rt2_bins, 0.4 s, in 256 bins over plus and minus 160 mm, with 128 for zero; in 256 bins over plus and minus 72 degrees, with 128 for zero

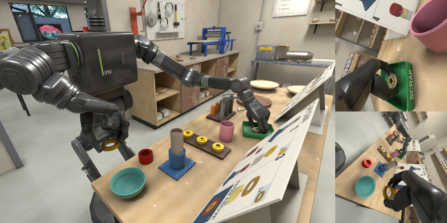R 404 -286 1003, 30 -7 -95, 21 98 0, 38, tips 15 20 125, 24 73 126, 7 72 125, -10 43 56, -22 42 51. L 651 310 822, 19 24 -95, -79 61 0, 38, tips 15 -20 124, 24 -72 125, 6 -73 125, -10 -43 56, -22 -42 51. Base. Camera 739 -473 1247, -56 71 -42, 80 60 -4

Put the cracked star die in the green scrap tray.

0 128 128 128 128 128 128 194 128 129 128 128 128 128 128 128 128 128 128 128 128 128 128 128 128 128 128 128 128 137 128 135 128 128 123 128 128 123 128 128 128 128 128 128 128 128 128 128
